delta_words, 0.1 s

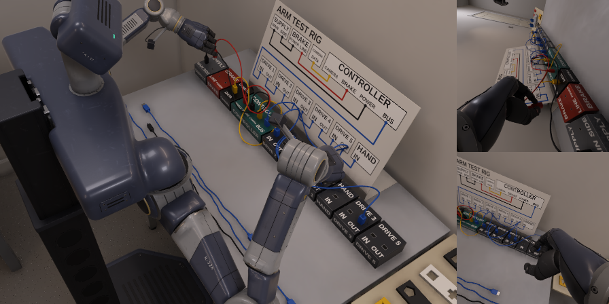R 180 804 659, -18 94 29, 84 0 54, 15, tips 15 26 125, 15 68 125, 6 43 74, -10 41 66, -22 39 60. L -46 957 1309, 64 72 28, -57 20 79, 0, tips 17 -36 124, 18 -57 125, 6 -45 63, -10 -43 56, -22 -42 51. Base. Camera 1117, 0 74 67, 100 0 0

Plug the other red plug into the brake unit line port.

R right 0 tipaway 0 close 1t500500500i500500500m500500500r500500500l500500500 L right 2 down 43 away 6 tipaway 5 cw 2 tipright 1t503477491i503523489m500500500r500500500l500500500 B500500500
